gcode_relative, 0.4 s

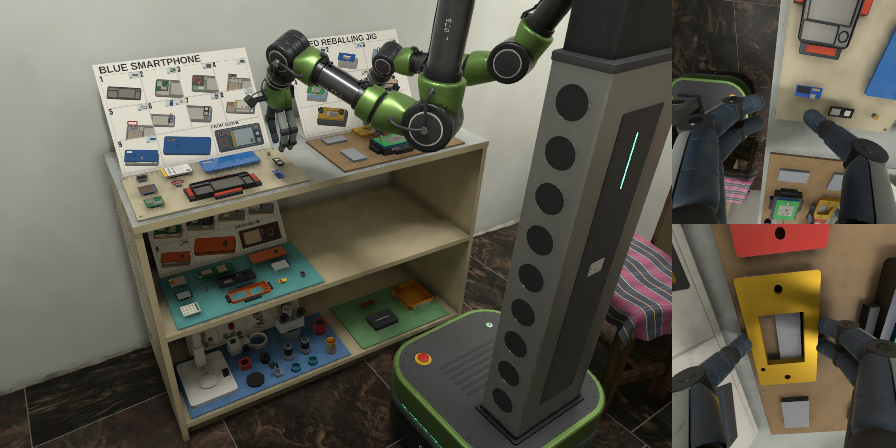R 617 -1 786, -1 0 -100, -100 7 1, 61, tips 0 -40 145, 12 39 147, -12 39 146. L 452 401 885, -1 0 -100, 100 -1 -1, 39, tips 0 28 145, 12 -28 147, -12 -28 146. Base. Camera -633 920 1365, 73 -45 -52, -53 -85 0

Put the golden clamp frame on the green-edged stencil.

T1 G91 G1 X-1.0 Y0.2 Z24.0 A0.0 B0.0 C0.0 S46.2
